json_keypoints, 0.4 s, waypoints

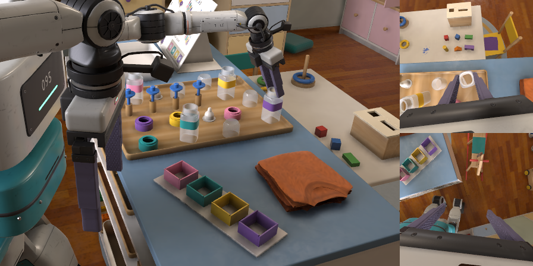R 301 -219 323, 0 0 -100, 0 -100 0, 128. L 643 601 117, 35 21 -91, 51 -86 0, 42. Base. Camera 452 -757 760, -2 85 -52, 100 6 5
{"right": {"points": [301.3, -219.0, 442.9, 301.4, -144.8, 323.0, 301.3, -292.8, 322.8]}, "left": {"points": [600.8, 576.0, 227.0, 658.7, 574.0, 117.4, 626.7, 627.5, 117.3]}, "base": [0.0, 0.0, 0.000]}

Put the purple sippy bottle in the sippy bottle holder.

{"left": {"points": [597.3, 543.8, 276.6, 652.6, 546.5, 167.0, 625.2, 591.4, 166.9]}, "base": [-0.3, 0.0, 0.000]}
